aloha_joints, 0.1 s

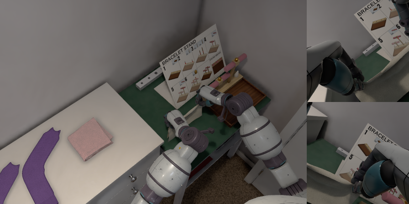R joints 35 22 -15 102 35 -59 -7, 771 -154 144, 30 15 -94, 84 42 34, 0, tips 21 48 154, 31 63 155, 6 63 154. L joints 42 17 -49 111 -18 -92 61, 685 18 141, 31 10 -94, -91 -25 -33, 0, tips 21 -49 154, 30 -66 156, 6 -63 154. Torso joints 540. Base. Camera 52 279 1364, 53 -14 -83, -26 -97 0
[0.730, 0.303, -0.848, 1.943, -0.310, -1.603, 1.058, 0.00, 0.021, -0.049, 0.154, 0.030, -0.066, 0.156, 0.006, -0.063, 0.154, 0.607, 0.382, -0.259, 1.778, 0.608, -1.035, -0.119, 0.00, 0.021, 0.048, 0.154, 0.031, 0.063, 0.155, 0.006, 0.063, 0.154, 0.540, 0.000, 0.000, 0.000]

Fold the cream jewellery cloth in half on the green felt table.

[0.729, 0.303, -0.848, 1.943, -0.310, -1.603, 1.058, 0.00, 0.023, -0.069, 0.147, 0.029, -0.051, 0.150, 0.007, -0.059, 0.152, 0.608, 0.382, -0.259, 1.778, 0.608, -1.035, -0.119, 0.00, 0.023, 0.069, 0.147, 0.029, 0.049, 0.149, 0.007, 0.057, 0.151, 0.540, 0.000, 0.000, 0.000]
